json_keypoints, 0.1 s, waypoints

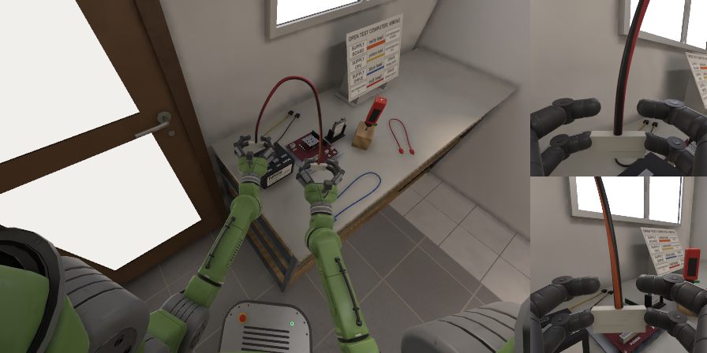R 555 -125 1056, 99 0 12, 0 -100 0, 31, tips 18 -23 130, 18 23 130, -18 31 132, -18 -31 132. L 635 87 1058, 99 1 12, 1 -100 0, 31, tips 18 23 131, 18 -24 130, -18 -32 132, -18 31 132. Base. Camera 104 7 1587, 58 5 -81, 9 -100 0
{"right": {"points": [436.0, -124.9, 1041.5, 555.1, -99.4, 1056.2, 555.1, -150.1, 1056.1], "thumb": [18.4, -23.5, 130.2], "index": [18.4, 23.3, 130.4], "middle": [-18.4, 31.3, 131.9], "ring": [-18.4, -31.5, 131.9]}, "left": {"points": [515.6, 85.9, 1043.2, 634.9, 61.1, 1057.8, 634.6, 112.0, 1057.7], "thumb": [18.4, 23.3, 130.9], "index": [18.4, -23.7, 130.2], "middle": [-18.4, -31.6, 132.2], "ring": [-18.4, 31.3, 131.8]}, "base": [0.0, 0.0, 0.000]}

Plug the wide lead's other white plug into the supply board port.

{"right": {"points": [435.8, -125.8, 1041.8, 554.8, -100.3, 1056.6, 554.9, -151.1, 1056.4], "index": [18.4, 23.6, 130.3], "middle": [-18.4, -3.0, 113.3], "ring": [-18.4, 3.3, 112.3]}, "left": {"points": [515.9, 85.7, 1043.9, 635.2, 60.8, 1057.7, 635.0, 111.8, 1057.5], "thumb": [18.4, 23.6, 131.3], "index": [18.4, -23.6, 130.3], "middle": [-18.4, 3.5, 113.3], "ring": [-18.4, -3.5, 113.2]}, "base": [0.3, -7.6, 0.011]}
